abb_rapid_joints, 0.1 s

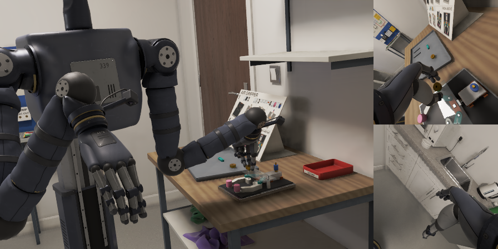R joints 27 13 -25 130 8 -115 30, 470 -134 261, 0 0 -100, 100 0 0, 96, tips 15 -12 123, 21 106 124, 4 106 125, -13 107 122, -28 104 102. L joints -1 -1 67 114 -39 -109 77, 97 558 71, 0 0 -100, 93 -36 0, 32, tips 13 -21 124, 24 -67 125, 6 -69 126, -10 -42 56, -22 -41 51. Torso joints 795. Base. Camera 1059 -403 524, -79 57 -20, 60 80 -9
T_ROB_R: MoveAbsJ [27.0,13.2,-24.7,130.1,8.3,-115.2,30.3], vmax, fine, tool0;
T_ROB_R: g_MoveTo 96.0;
T_ROB_R: Set_thumb [15.0,-11.9,123.1];
T_ROB_R: Set_index [21.1,105.6,124.2];
T_ROB_R: Set_middle [4.0,106.2,125.3];
T_ROB_R: Set_ring [-12.5,106.7,121.6];
T_ROB_R: Set_little [-28.1,104.3,102.2];
T_ROB_L: MoveAbsJ [-0.8,-1.4,67.2,114.4,-39.2,-108.8,77.3], vmax, fine, tool0;
T_ROB_L: g_MoveTo 31.7;
T_ROB_L: Set_thumb [12.7,-21.3,124.1];
T_ROB_L: Set_index [24.4,-66.6,125.1];
T_ROB_L: Set_middle [5.8,-69.5,125.6];
T_ROB_L: Set_ring [-10.1,-42.2,56.5];
T_ROB_L: Set_little [-22.0,-41.3,51.1];
Set_torso [794.6];
Set_base [0.0,0.0,0.0];

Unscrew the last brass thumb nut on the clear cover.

T_ROB_R: MoveAbsJ [26.9,13.2,-24.7,130.1,8.3,-115.1,30.4], vmax, fine, tool0;
T_ROB_L: MoveAbsJ [-18.0,-1.4,58.4,121.4,-22.0,-101.2,72.1], vmax, fine, tool0;
T_ROB_L: g_MoveTo 45.6;
T_ROB_L: Set_thumb [14.2,-15.9,124.0];
T_ROB_L: Set_index [23.4,-76.5,125.1];
T_ROB_L: Set_middle [5.8,-76.5,124.8];
T_ROB_L: Set_ring [-10.1,-41.2,60.5];
T_ROB_L: Set_little [-22.0,-40.3,55.1];
Set_base [0.1,0.2,0.0];
